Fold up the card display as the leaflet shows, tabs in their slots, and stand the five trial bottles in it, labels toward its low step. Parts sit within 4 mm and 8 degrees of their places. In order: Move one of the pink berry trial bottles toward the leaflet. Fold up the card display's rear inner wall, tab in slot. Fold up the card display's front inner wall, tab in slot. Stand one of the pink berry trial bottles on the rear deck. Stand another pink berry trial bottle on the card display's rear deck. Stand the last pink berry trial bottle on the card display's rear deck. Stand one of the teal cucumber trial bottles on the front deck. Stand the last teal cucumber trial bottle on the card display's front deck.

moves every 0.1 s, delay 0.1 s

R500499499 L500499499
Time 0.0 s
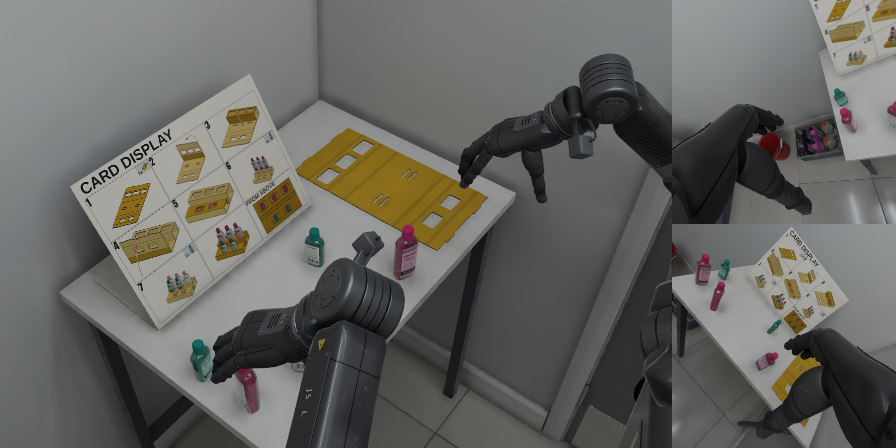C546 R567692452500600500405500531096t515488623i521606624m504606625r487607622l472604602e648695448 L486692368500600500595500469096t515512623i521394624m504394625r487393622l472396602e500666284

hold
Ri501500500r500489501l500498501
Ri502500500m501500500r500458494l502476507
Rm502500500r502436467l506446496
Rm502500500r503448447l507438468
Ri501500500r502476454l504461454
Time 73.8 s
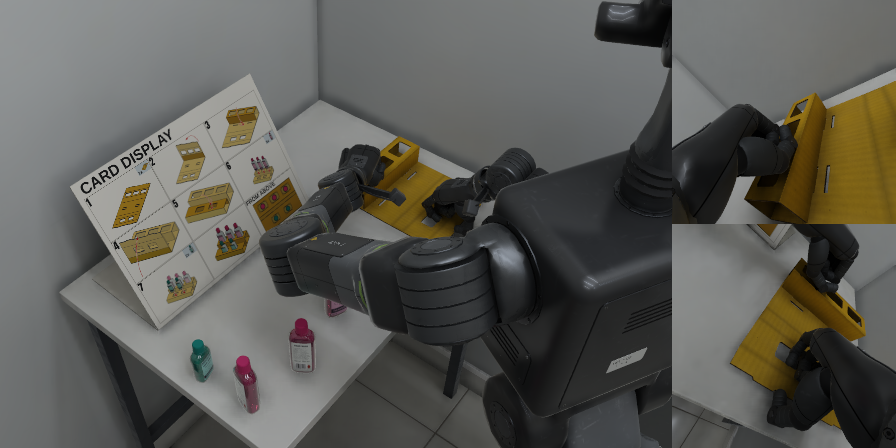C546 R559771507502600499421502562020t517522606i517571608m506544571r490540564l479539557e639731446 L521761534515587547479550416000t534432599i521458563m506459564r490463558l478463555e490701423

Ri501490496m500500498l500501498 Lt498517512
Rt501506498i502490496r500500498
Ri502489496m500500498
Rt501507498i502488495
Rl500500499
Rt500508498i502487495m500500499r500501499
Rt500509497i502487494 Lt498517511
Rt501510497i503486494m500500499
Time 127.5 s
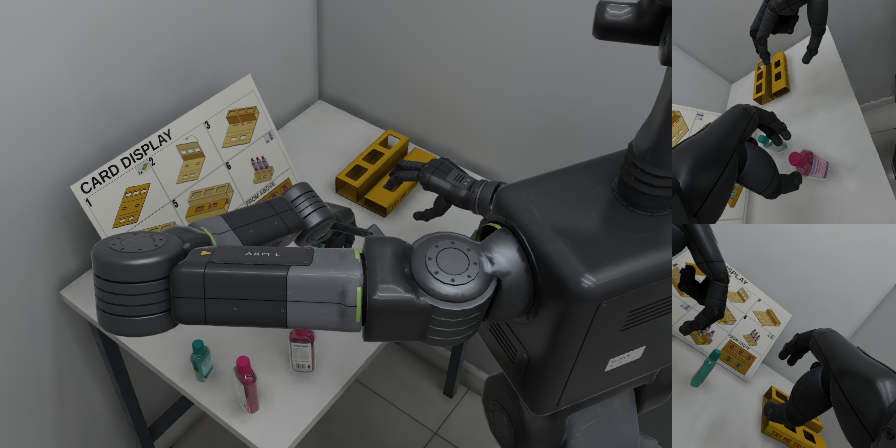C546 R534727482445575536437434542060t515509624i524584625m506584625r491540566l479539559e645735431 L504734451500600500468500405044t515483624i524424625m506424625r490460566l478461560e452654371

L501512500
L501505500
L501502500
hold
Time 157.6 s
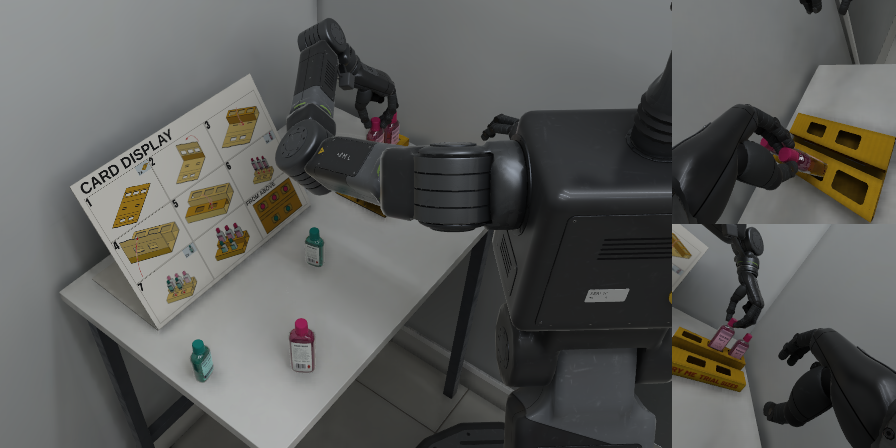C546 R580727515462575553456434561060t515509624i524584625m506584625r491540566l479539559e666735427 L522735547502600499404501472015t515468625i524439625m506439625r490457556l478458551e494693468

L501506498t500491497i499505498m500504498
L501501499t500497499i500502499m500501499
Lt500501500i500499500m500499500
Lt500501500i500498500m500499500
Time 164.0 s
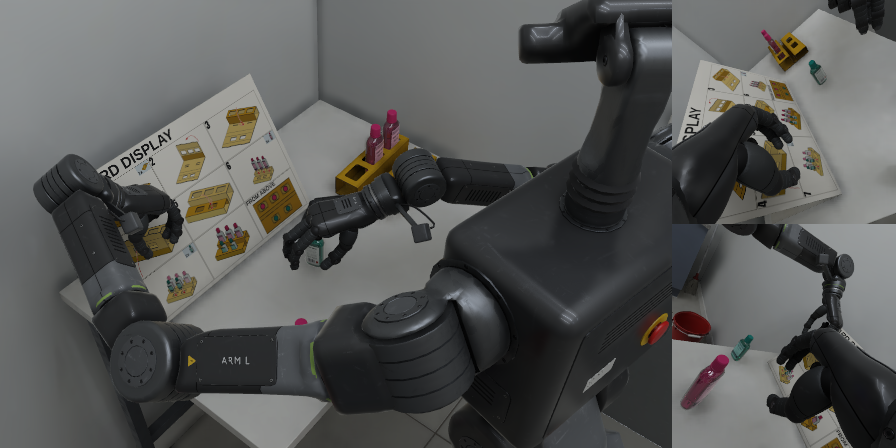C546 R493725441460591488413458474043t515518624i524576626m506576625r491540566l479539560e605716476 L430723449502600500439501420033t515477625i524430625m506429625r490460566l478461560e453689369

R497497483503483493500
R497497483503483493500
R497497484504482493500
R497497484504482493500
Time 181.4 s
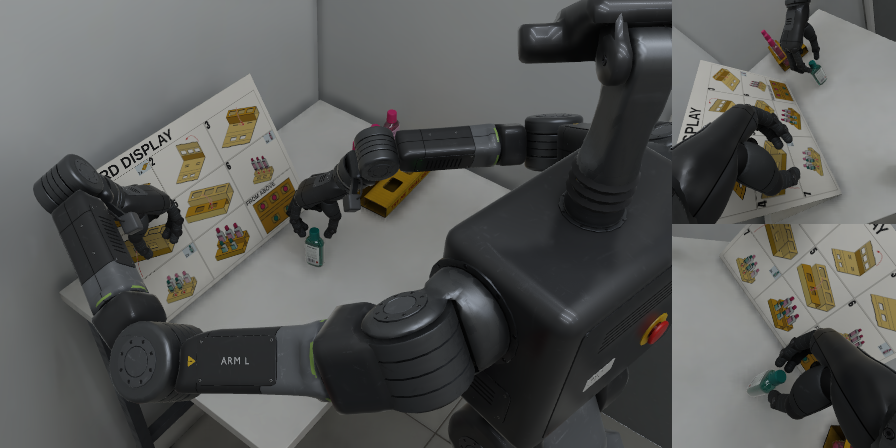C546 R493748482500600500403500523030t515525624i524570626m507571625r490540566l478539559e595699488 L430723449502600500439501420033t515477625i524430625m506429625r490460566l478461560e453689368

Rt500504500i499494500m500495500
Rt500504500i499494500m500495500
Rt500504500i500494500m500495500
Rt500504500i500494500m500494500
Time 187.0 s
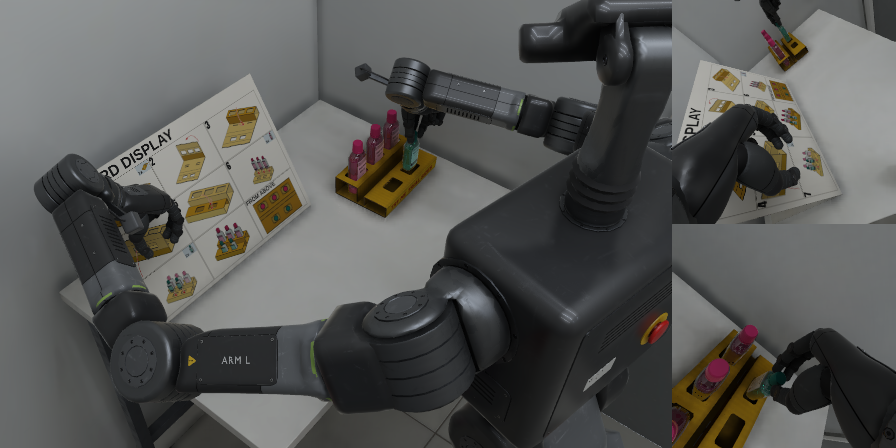C546 R542740544497600501549500587012t515532624i525560626m507557625r490543556l478541551e606695492 L430723449502600500439501420033t515477625i524430625m506429625r490460566l478461560e452689368

R500505499
R500505499
R501503499
R501501499
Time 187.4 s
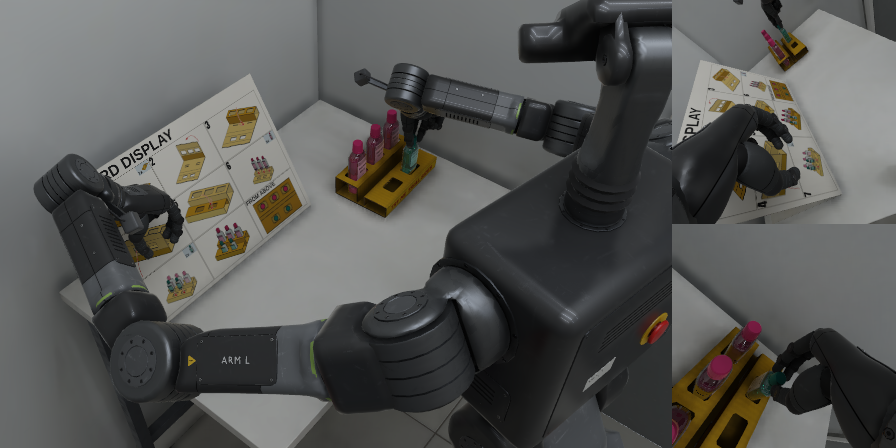C546 R542742544497600501549500587012t515532624i525560626m507557625r490543556l478541551e605696491 L430723449502600500439501420033t515477625i524430625m506429625r490460566l478461560e452689368

hold
Ri497490497
hold
hold
hold
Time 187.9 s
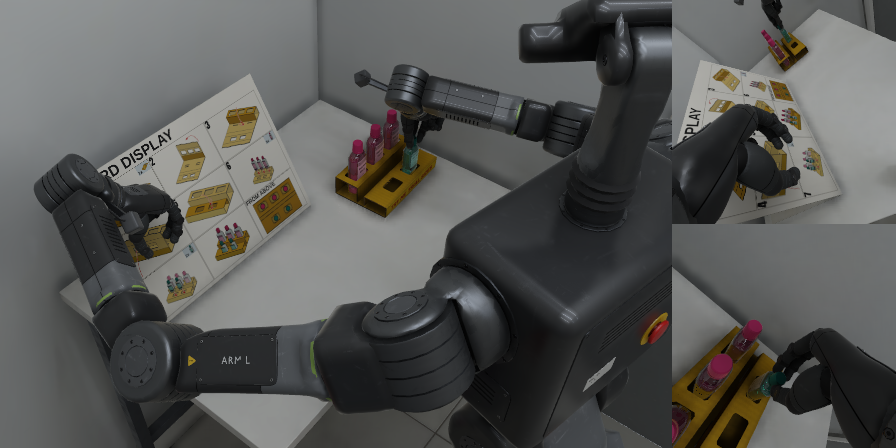C546 R542743544497600501549500587012t515532624i524560626m507557625r490543556l478541551e605696491 L430723449502600500439501420033t515477625i524430625m506429625r490460566l478461560e452689368

hold
hold
R500503499
R500507499
R500509499
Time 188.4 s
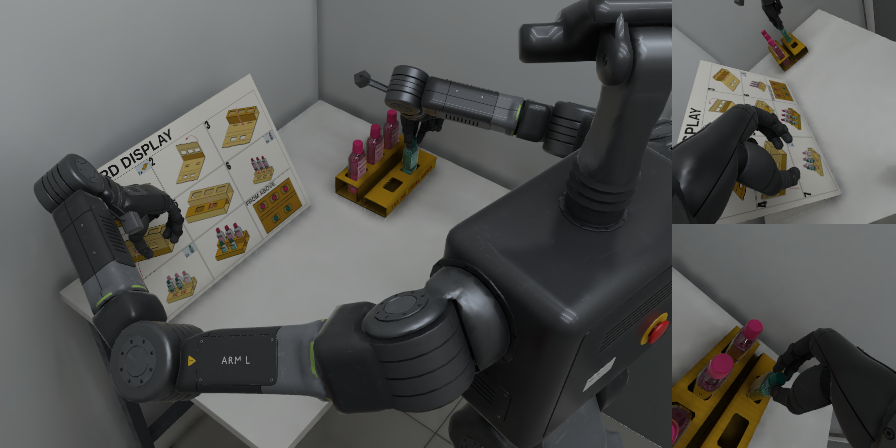C546 R542744544497600501549500587012t515532625i523560626m507557625r490543556l478541551e605696491 L430723449502600500439501420033t515477625i524430625m506429625r490460566l478461560e452689368

R500508499
R500506499
R501504500t502509497i499493497m500498499
R501501500t501503499i500497499m500499500
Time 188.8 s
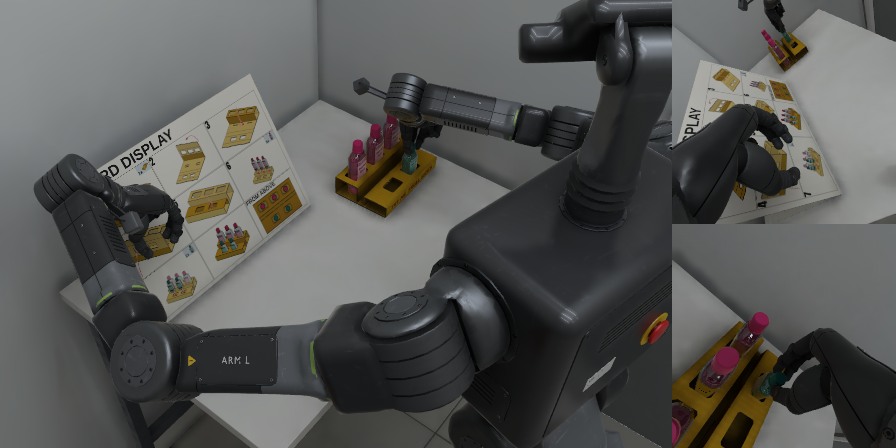C546 R542747544497600501549500587012t515532625i523560626m507557625r490543556l478541551e605698490 L430723449502600500439501420033t515477625i524430625m506429625r490460566l478461560e452689368

Rt500499500i500501500m500501500
Rt500499500i500502500m500502500
Rt500499500i499502500m500503500
Rt500498500i499503500m500503500
Rt500495500i500507500m500507500r500499501l500499501
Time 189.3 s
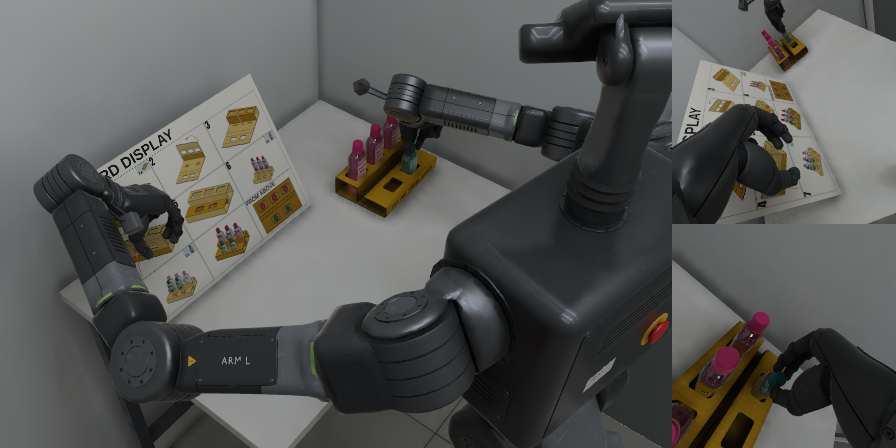C546 R542747544497600501549500587016t515529625i524562626m507559625r490543556l478541551e604698490 L430723449502600500439501420033t515477625i524430625m506429625r490460566l478461560e452689368

Rt500491500i500510500m500511500r500499502
Ri501507499r500498506l500499504
Rt500497499r500499504l501499504
Rt500501500r500499503l501499506
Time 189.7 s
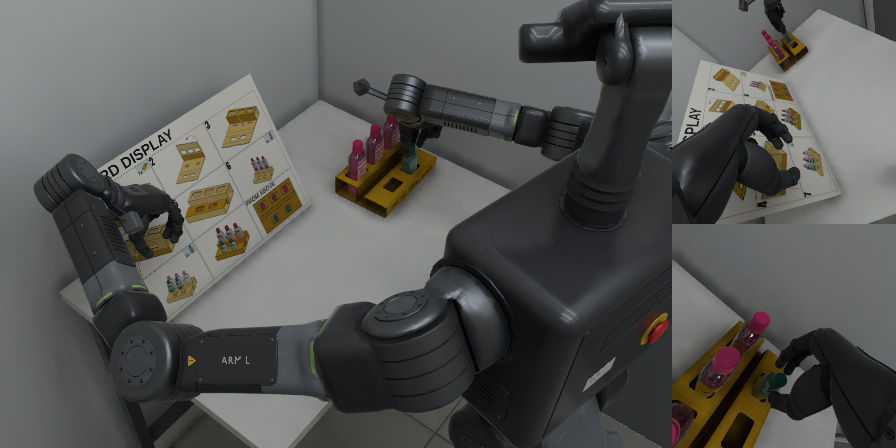C546 R542748544497600501549500587033t515522625i523571626m507569625r490542558l478540552e604698490 L430723449502600500439501420033t515477625i524430625m506429625r490460566l478461560e452689368

Rr500498503
Rr500498503l500499504
Rr500499503l500500502
hold
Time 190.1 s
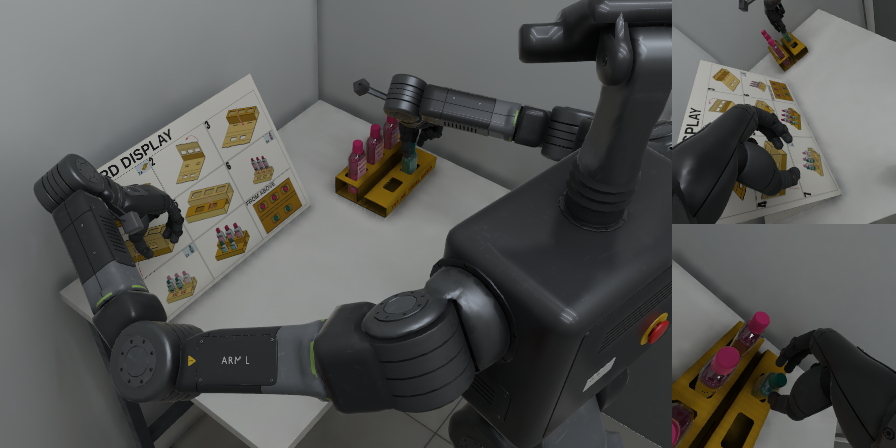C546 R542748544497600501549500587033t515523625i524571625m507571625r490539563l479539558e605698490 L430723449502600500439501420033t515477625i524430625m506429625r490460566l478461560e452689368

Rr500501502
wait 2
R501488499e501493504
R501475499
R501460500
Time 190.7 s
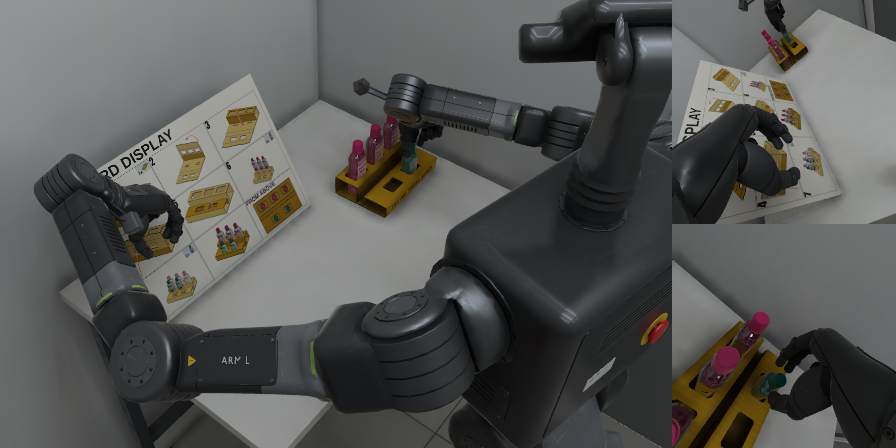C546 R542746544497600501549500587033t515523625i524571625m507571625r490540565l478539559e605697491 L430723449502600500439501420033t515477625i524430625m506429625r490460566l478461560e452689368

R501457499
R501468499
hold
hold
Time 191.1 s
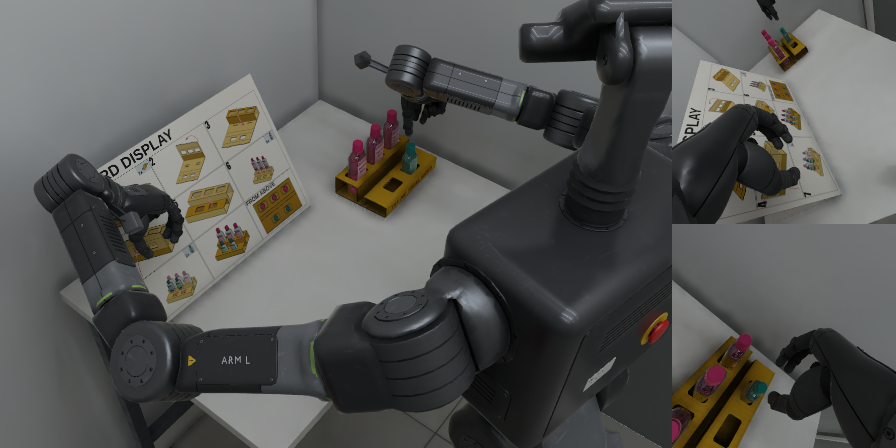C546 R542732544497600502549500587033t515523625i524571625m507571625r490540566l478539559e605692493 L430723449502600500439501420033t515477625i524430625m506429625r490460566l478461560e452689368

hold
hold
R494491498499492500500 L500500489501493500500t500503500i500497500m501497500
R487483497498485501500 L500500478502486499500t500506500i500494500m501494500
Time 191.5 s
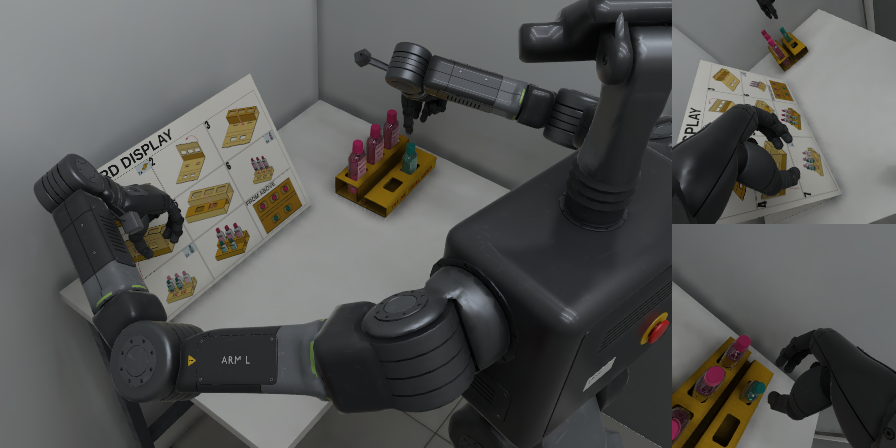C546 R542731544497600501548500587033t515523625i524571625m507571625r490540566l478539559e605692494 L430723449502600500440501420033t515477625i524429625m506429625r490460566l478461560e452689368

R482476495498481501500 L500497468503482499500
R479474494498480501500 L501492465503481499500m500497500
R476471494498480500500e492484506 L505489465502481499500
R472468494498479500500 L510489466501481499500
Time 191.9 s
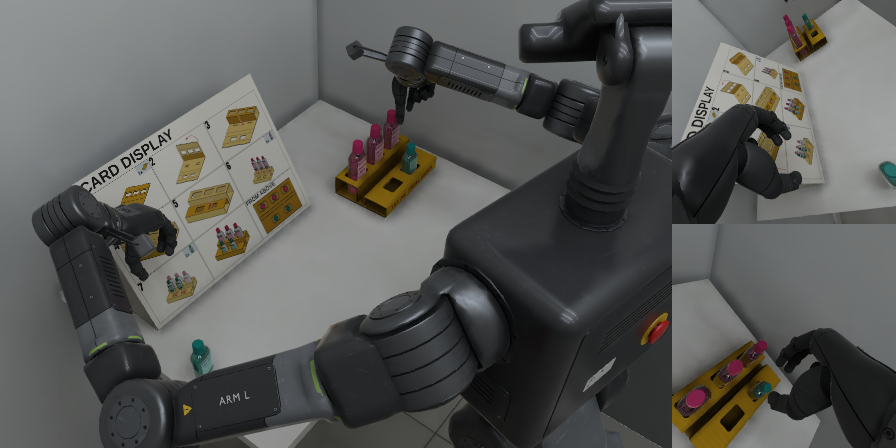C546 R534722542497600497524503597033t515523625i524571625m507571625r490540566l478539559e605689495 L430721437502600504462505408044t515482625i524424625m507424625r490460566l478461560e452693351

R470465494498480500500 L516493469500482500500
R468463493498480500500 L521498470499481500500
R467461493498480500500 L525506474499481500500
R466460492498480500500 L526514477498482500500
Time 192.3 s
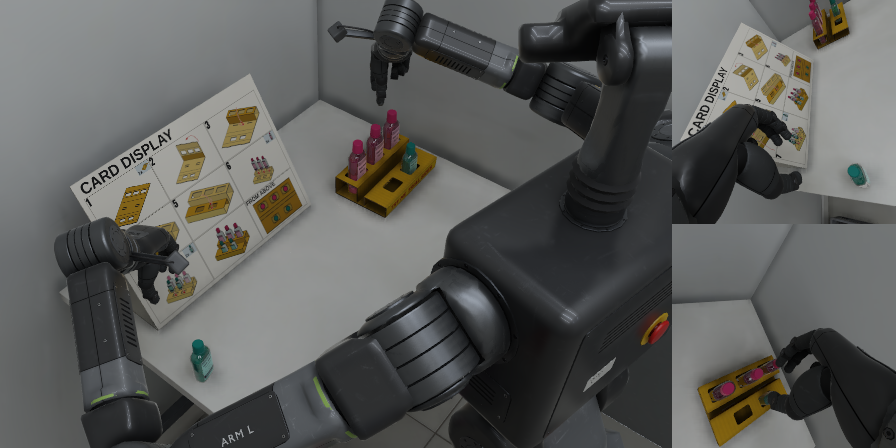C546 R521708539499600494496506600033t515523625i524571625m507571625r490540566l478539559e599681497 L437720424501600505487505401044t515483625i524424625m507424625r490460566l478461560e455692330

R467460493498480500500 L525523482498482500500
R468462493498480500500 L521529486497482500500
R469463493498480499500 L517534490497485500500
R471466493498480499500 L512532494498489500500
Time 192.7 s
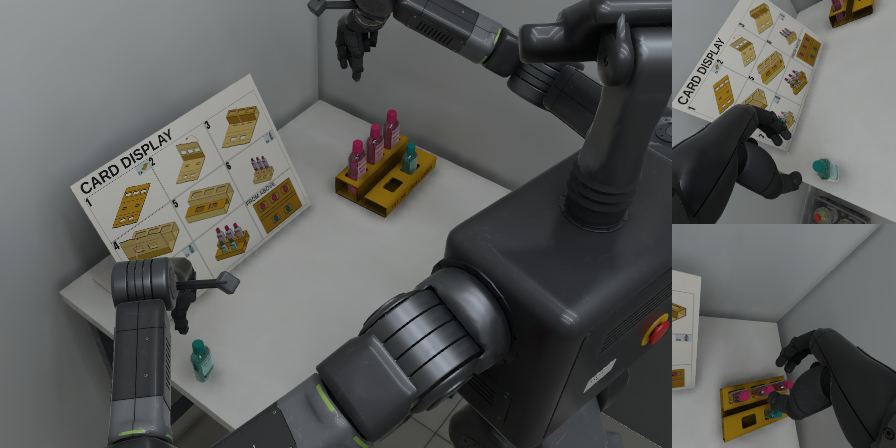C546 R508693536502600491468509594033t515523625i524571625m507571625r490540566l478539559e588672497 L446730417500600502512502401044t515483625i524424625m507424625r490460566l478461560e459690317

R474469494499480499500 L507520497499494500500
R478473495499480499500 L503507498
R481476495499480499500
R484480496499481499500
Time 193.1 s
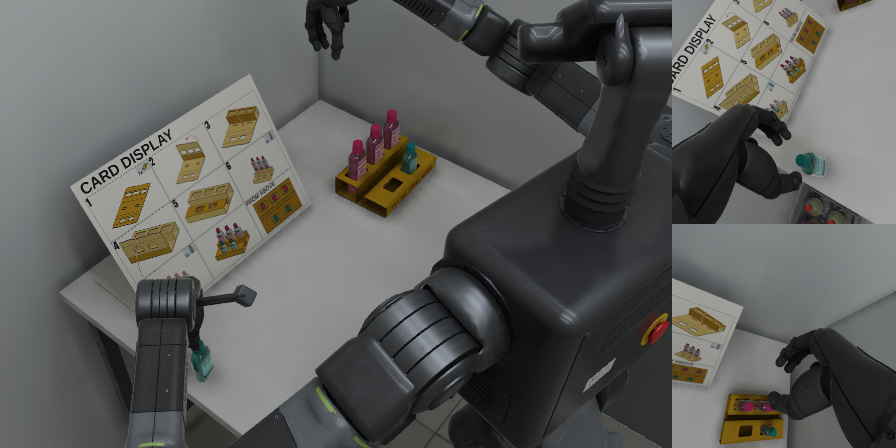C546 R497681533507599490444513582033t515523625i524571625m507571625r490540566l478539559e578662495 L448737416500600500520500402044t515483625i524424625m507424625r490460566l478461560e462693315

R491487498499488500500
hold
R502498500
hold
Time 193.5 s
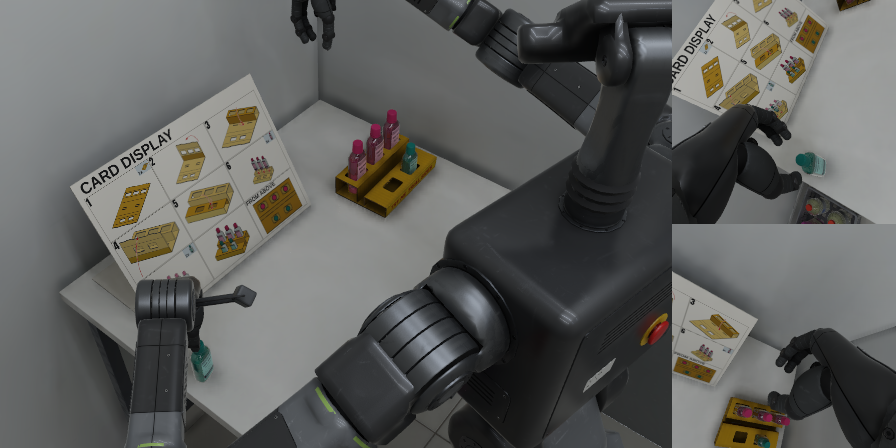C546 R493677532509599490433514573033t515523625i524571625m507571625r490540566l478539559e573657493 L448737416500600500519500402044t515483625i524424625m507424625r490460566l478461560e462693315

hold
L501499500
hold
R502500500
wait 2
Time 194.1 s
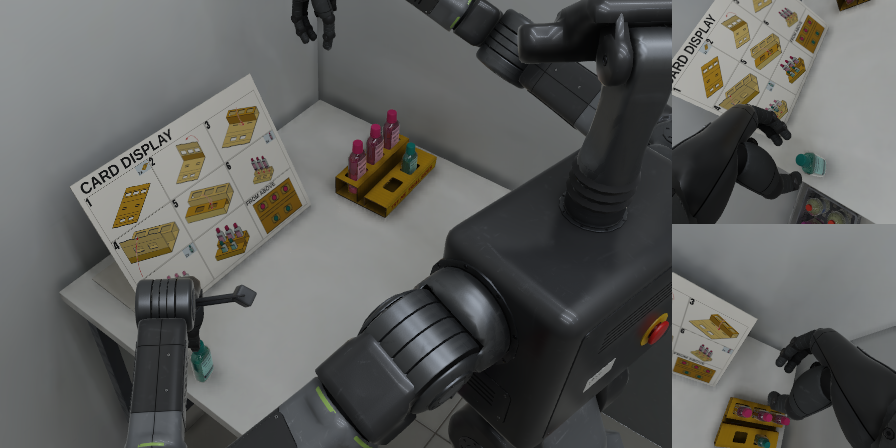C546 R494677533509599490433514573033t515523625i524571625m507571625r490540566l478539559e573657493 L448737416500600500519500402044t515483625i524424625m507424625r490460566l478461560e462693315

hold
L501508500
L501518500
L502523500
L502521500
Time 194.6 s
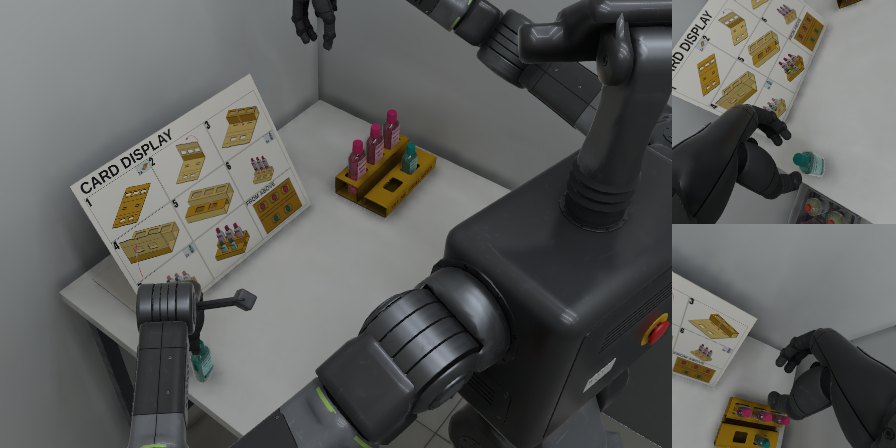C546 R494677533509599490433514573033t515523625i524571625m507571625r490540566l478539559e573657493 L448741416500600500519500402044t515483625i524424625m507424625r490460566l478461560e462695315

L501516500
L501510500
L501504500
hold
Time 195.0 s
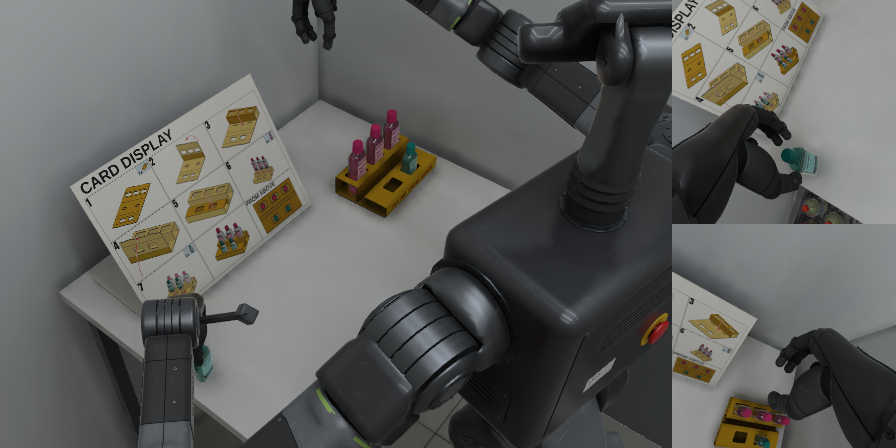C546 R494677533509599490433514573033t515523625i524571625m507571625r490540566l478539559e573657493 L448748416500600500519500402044t515483625i524424625m507424625r490460566l478461560e464698316

hold
Lt500496500i500502500m500503500
Lt500494500i500504500m500505500
Lt500494500i500504500
Lt500495500i500504500m500505500
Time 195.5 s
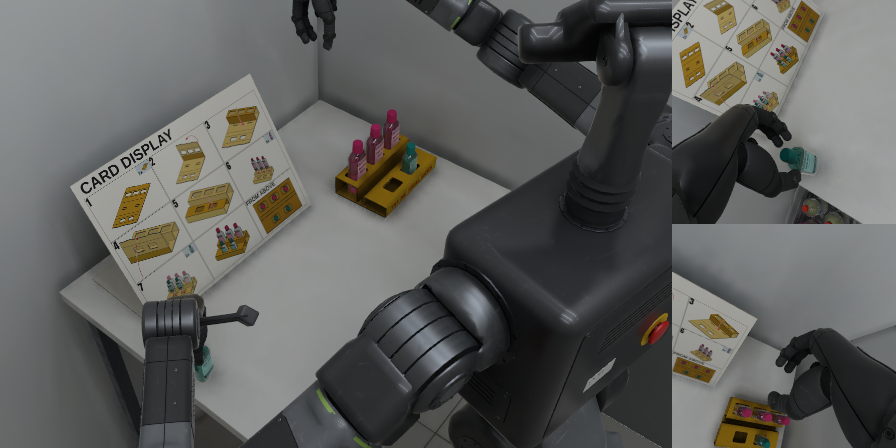C546 R494677533509599490433514573033t515523625i524571625m507571625r490540566l478539559e573657493 L448748416500600500519500402037t515479625i524426625m506427625r490460566l478461560e464698316

Lt500495500i500504500m500505500
Lt500496500i500504500m500505500
Lt500495500i500504500m500505500
Lt500495500i500504500m500505500
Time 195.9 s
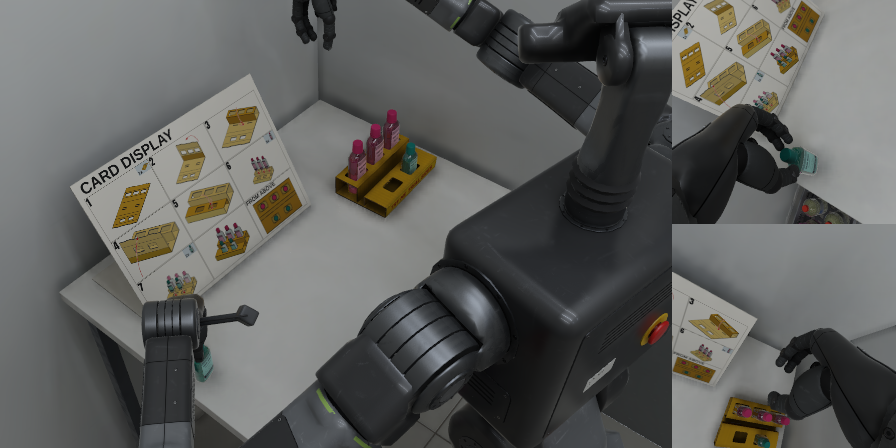C546 R494677533509599490433514573033t515523625i524571625m507571625r490540566l478539559e573657493 L448748416500600500519500402028t515474625i524430625m506432625r490460566l478461560e464698316

Lt500495500i500504500m500505500
Lt500495500i500504500m500505500
Lt500495500i500504500m500505500
Lt500500499i500504501m500501500
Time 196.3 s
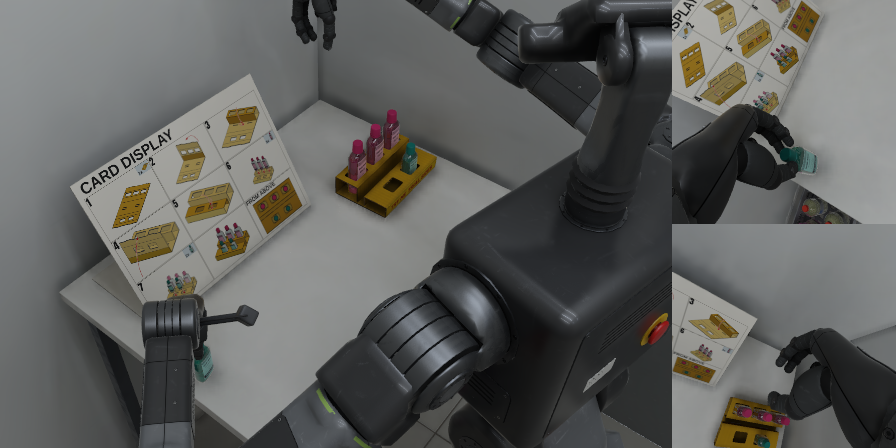C546 R494677533509599490433514573033t515523625i524571625m507571625r490540566l478539559e573657493 L448748416500600500519500402017t515468625i524436625m506438626r490460566l478461560e464698316

Lt500500499i500504500
Li500505500
Li500507500
Lt500496499i499502499m500502499
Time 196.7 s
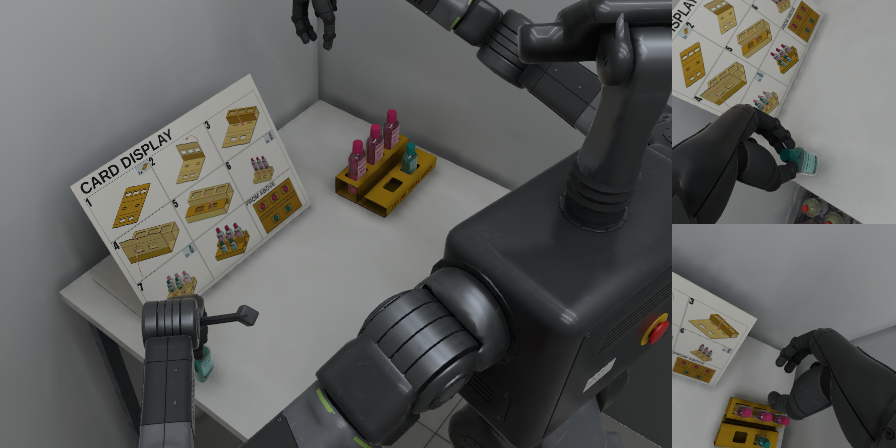C546 R494677533509599490433514573033t515523625i524571625m507571625r490540566l478539559e573657493 L448748416500600500519500402016t515470624i524440626m507439626r490460566l478461560e464698316

Lt501491498i499502499m500504499r500500498l501499498
Lt501487497i499503498m500505498r500500497
Lt501489497l501499497
Lt501492498r500500497
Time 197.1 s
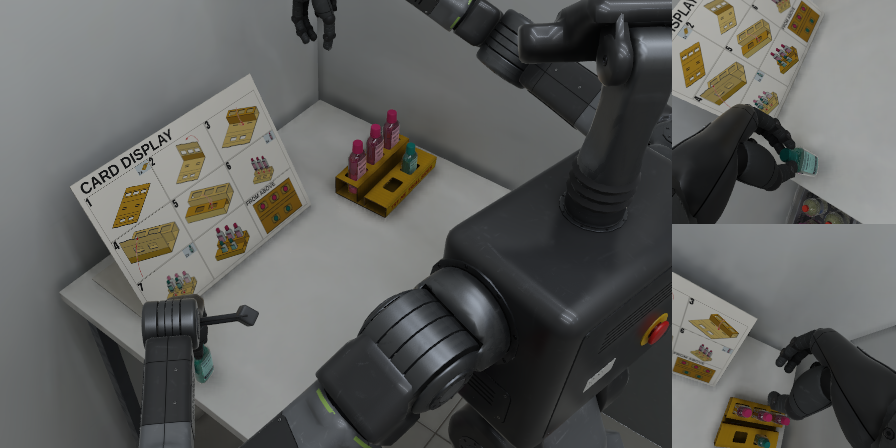C546 R494677533509599490433514573033t515523625i524571625m507571625r490540566l478539559e573657493 L448748416500600500519500402013t515468624i524440626m507440625r490460564l479460558e464698316

Lr500500497l500500498
Ll500500498
Lr500500497l500500498
hold
Lr500500497l500499498 B502499495
B506498481
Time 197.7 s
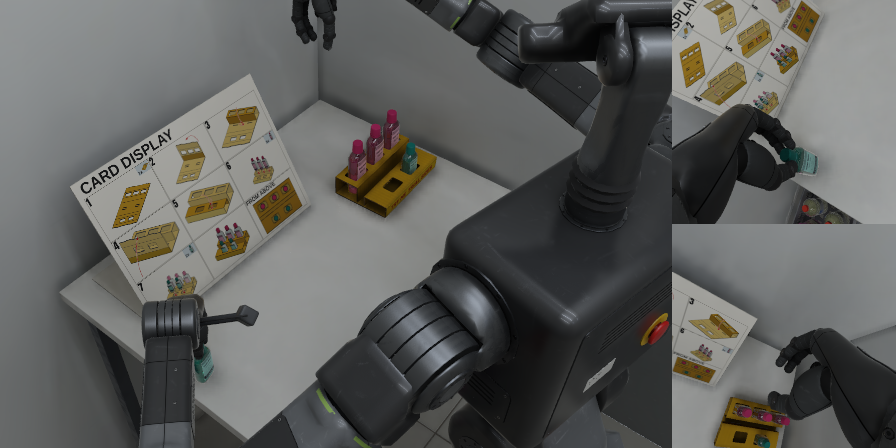C546 R494677533509599490433514573033t515523625i524571625m507571625r490540566l478539559e573657493 L448748416500600500519500402013t515468624i524440626m507440625r491460560l479460554e464698316

B511496463
Lr499499499l500499498 B515494451
B516493450
B514494458
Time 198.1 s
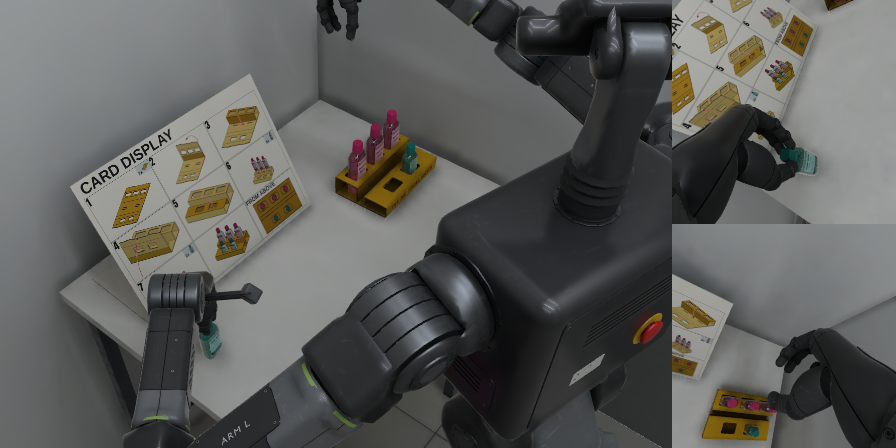C546 R507677543508599489440513579033t515523625i524571625m507571625r490540566l478539559e582657496 L450748432500600500510500401013t515468624i524440626m507440625r490460558l478459553e457698330

Lr500498499 B508497477
hold
hold
L500499496
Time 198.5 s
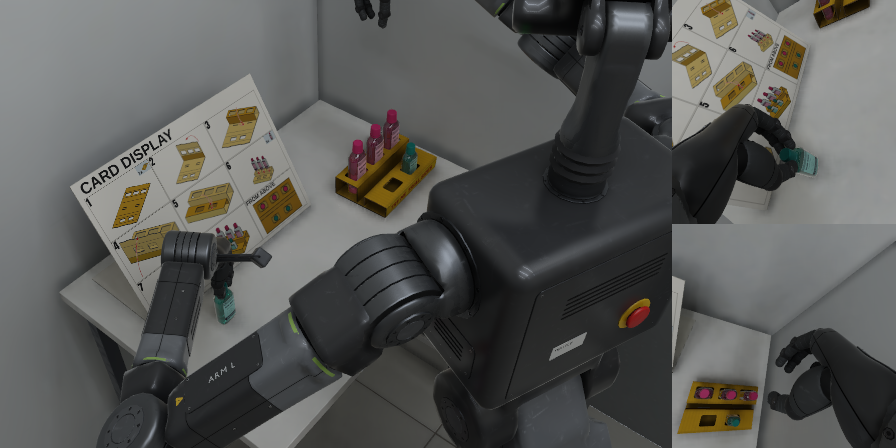C546 R519678553507599488447514583033t515523625i524571625m507571625r490540566l478539559e591657500 L453748447500600500502500400013t515468624i524441625m507440625r490458557l478458551e452698344

hold
hold
hold
hold
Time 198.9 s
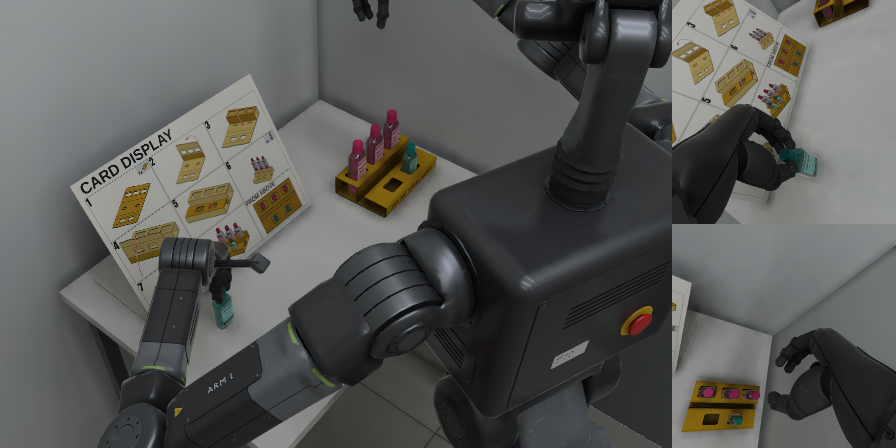C546 R519677552507599488447514583033t515523625i524571625m507571625r490540566l478539559e590657499 L453748445500600500502500400013t515468624i524441625m507440625r490458556l478458551e452698343

hold
hold
hold
hold
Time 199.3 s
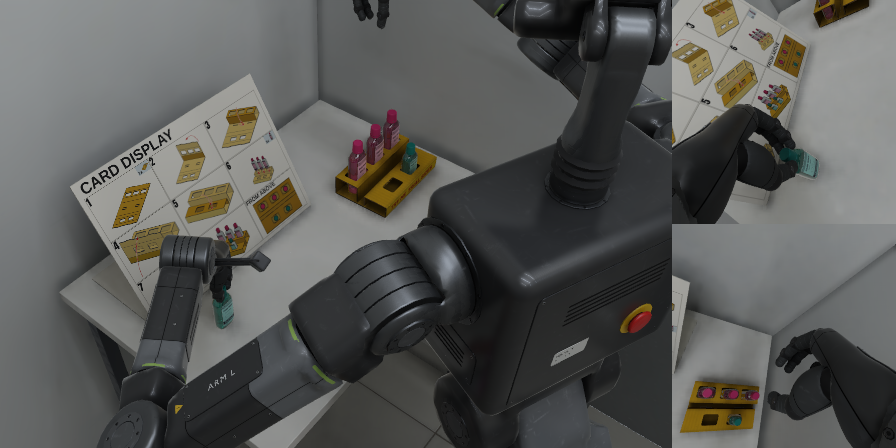C546 R519677552507599488447514583033t515523625i524571625m507571625r490540566l478539559e590657499 L453748446500600500502500400013t515468624i524441625m507440625r490458556l478458551e452698343

L502480508
L504463517
L513461530
L524473539
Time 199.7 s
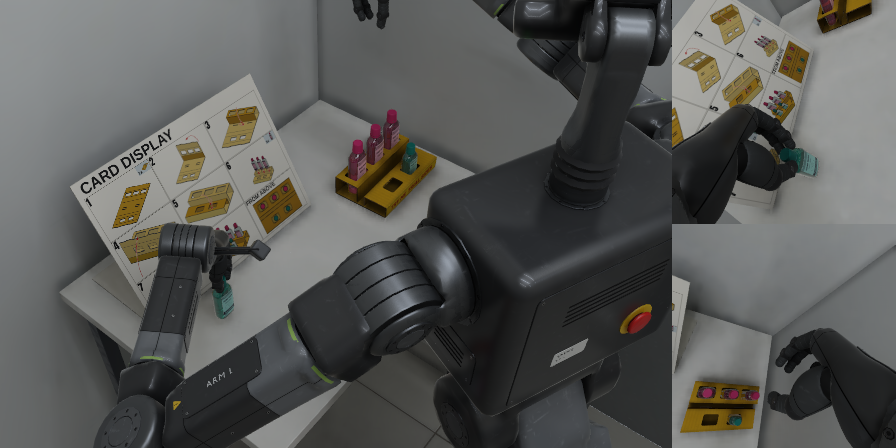C546 R519677552507599488447514583033t515523625i524571625m507571625r490540566l478539559e590657499 L453741449500600500502500400013t515468624i524441625m507440625r490458556l478458551e451697347

L534484544t501490497m499505498
L540489544t501489497i498505498m499506498
L544493541500501500500r500499499
L546494539t501489497
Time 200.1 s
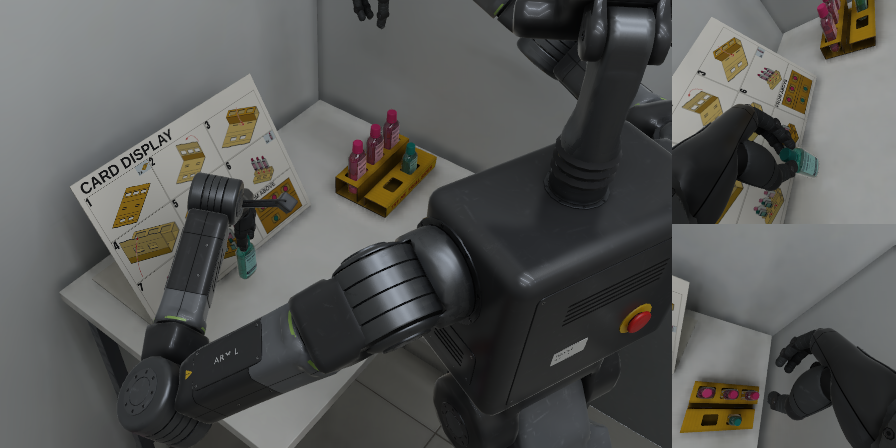C546 R519677552507599488447514583033t515523625i524571625m507571625r490540566l478539559e590657499 L465734465500600500502500400013t515468624i524440625m506440625r490458556l478458551e453705366

L546495537
L547495537
L547495536
L547496536
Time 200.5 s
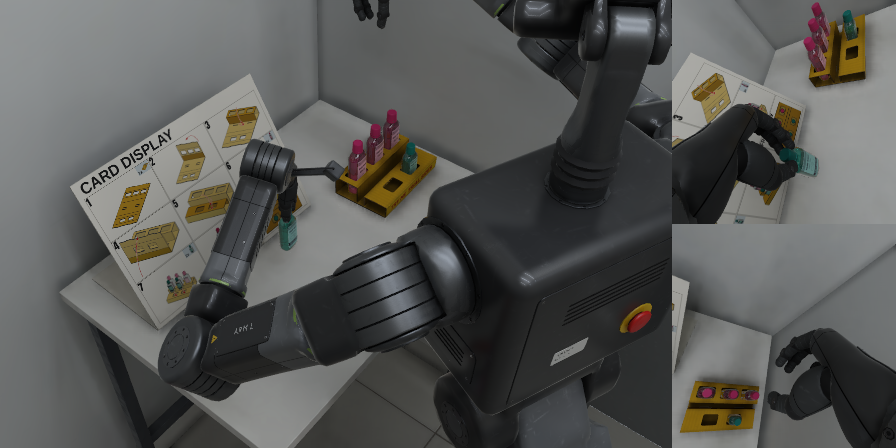C546 R519677552507599488447514583033t515523625i524571625m507571625r490540566l478539559e590657499 L483732481500600500501500400013t516468624i523440625m506440625r490457556l478458551e461711387

L547496536
L546496536
L545497537
L545498538
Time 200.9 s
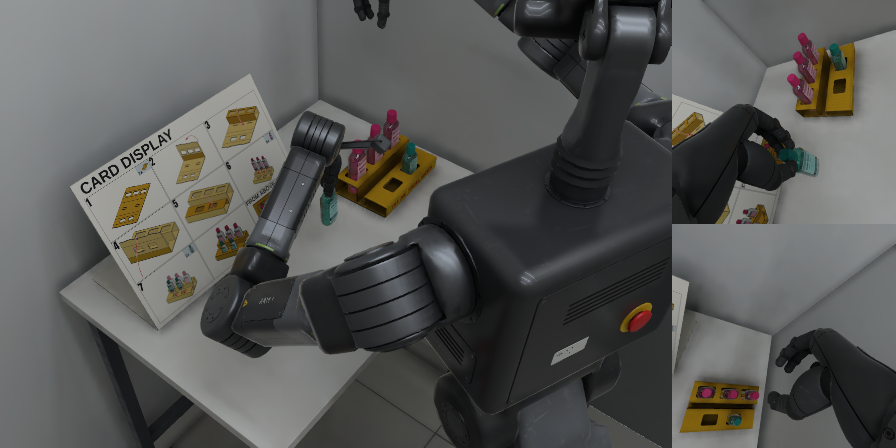C546 R519677552507599488447514583033t515523625i524571625m507571625r490540566l478539559e590657499 L501731496500600500501500400013t516468624i523440625m506440625r490457556l478458551e472712405

L543498539
L542499540
L540501542e532478538
L537505542e524469537
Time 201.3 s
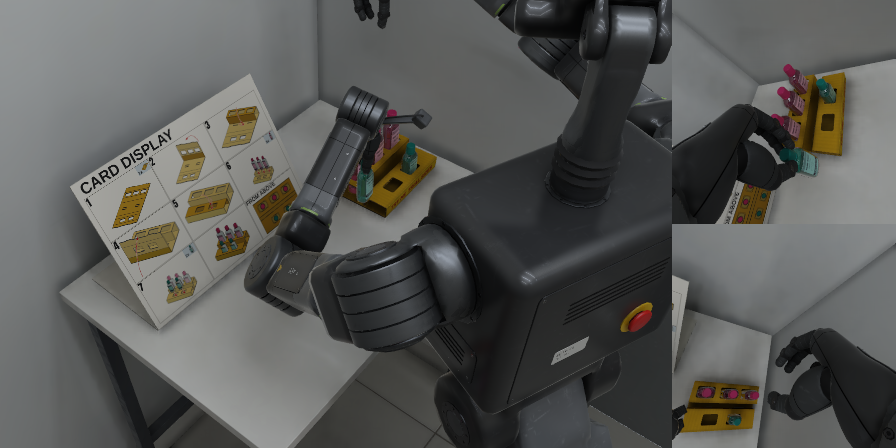C546 R519677552507599488447514583033t515523625i524571625m507571625r490540566l478539559e590657499 L519731513500600499501499400013t516468624i523440625m506440625r490457556l478458551e487708421

L527510538t500489497e518467532
L518515531e516472525
L507510518e510483513
hold
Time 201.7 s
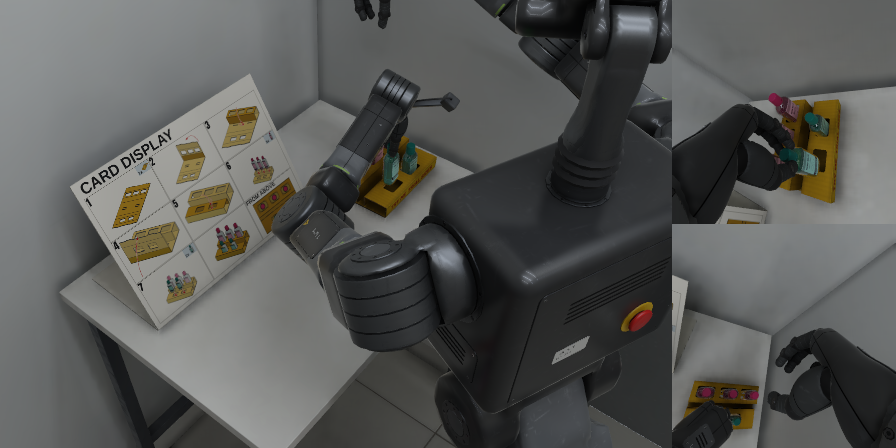C546 R519678552507599488447514583033t515523625i524571625m507571625r490540566l478539559e590657499 L531736529499600499501499400013t515468624i523440625m506440625r490457556l478458551e495696434

L499499499
Lt499492498i500503499m500504498
hold
hold
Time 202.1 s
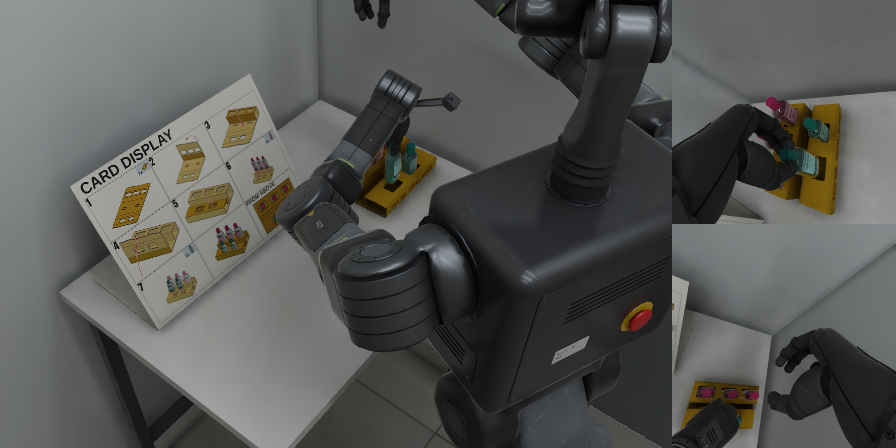C546 R519677552507599488446514583033t515523625i524571625m507571625r490540566l478539559e590657499 L531737531500600500501500400013t515468624i523440625m506440625r490457556l478458551e496694435

hold
L498498498
hold
hold
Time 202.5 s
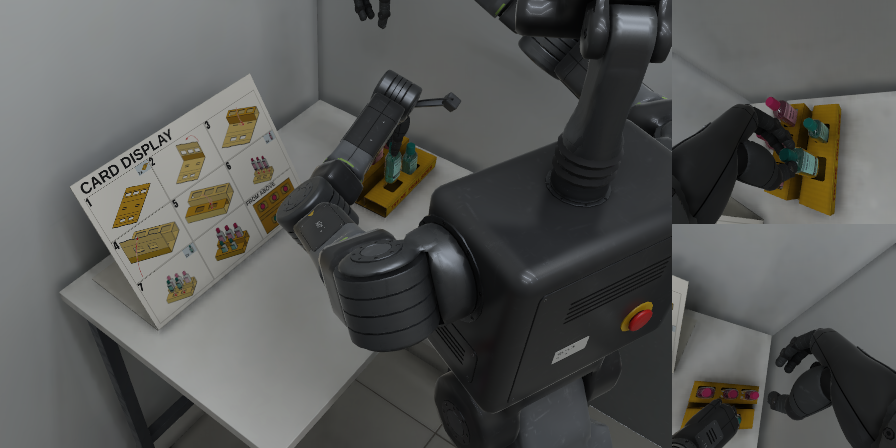C546 R519677552507599488447514583033t515523625i524571625m507571625r490540566l478539559e590657499 L531737531500600500501500400013t515468624i524440625m506440625r490457556l478458551e496694435

hold
hold
L500500498
L501502497501501500500
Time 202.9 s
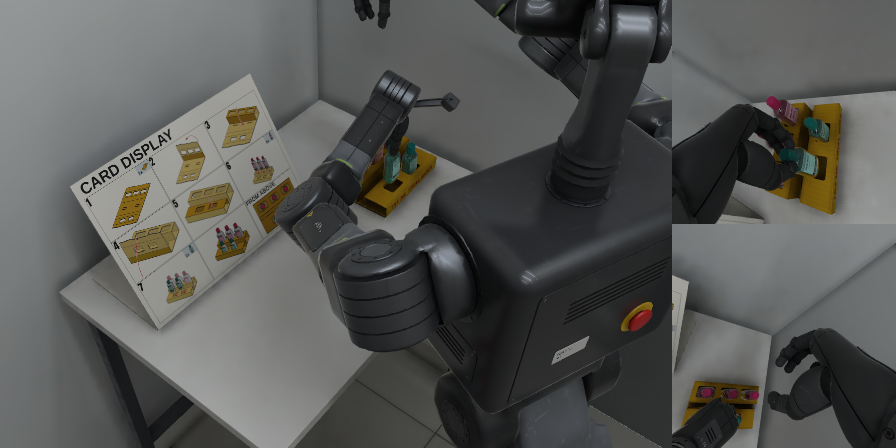C546 R519677552507599488447514583033t515523625i524571625m507571625r490540566l478539559e590657499 L531737531500600500501500400013t515468624i524440625m506440625r490457556l478458551e496694435

L501503497
L501504496502501499500e495501499
L502504496
L501504496
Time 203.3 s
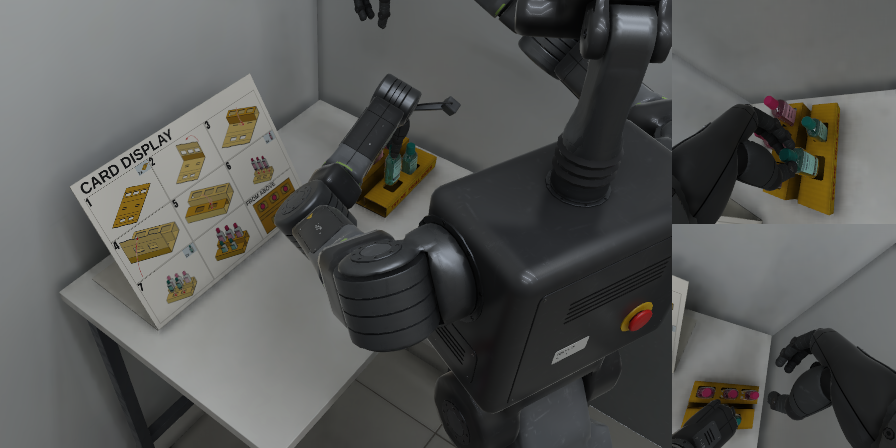C546 R519677552507599488447514583033t515523625i524571625m507571625r490540566l478539559e590657499 L531738530500600501500501400013t515468624i524440625m506440625r490457556l478458551e495695435

L501504498
L500505498t500491497m500505498e499498501
L500505498t500490497i499504499e498496501
L499504499t501489496m500506497e498496501
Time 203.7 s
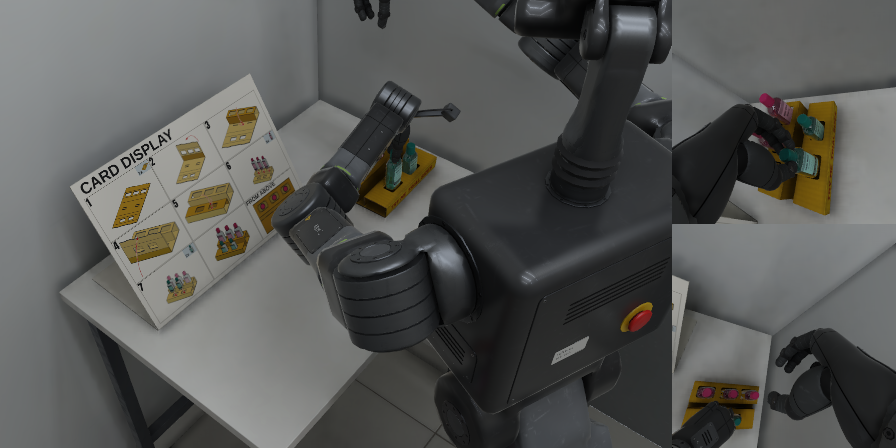C546 R519677552507599488446514583033t515523625i524571625m507571625r490540566l478539559e590657499 L532741530501600502500502400013t515468624i524440625m506440625r490457556l478458551e495696434

L499503499e499498501
L499502499i499505499e500499501
Lt500489497e500499501
hold
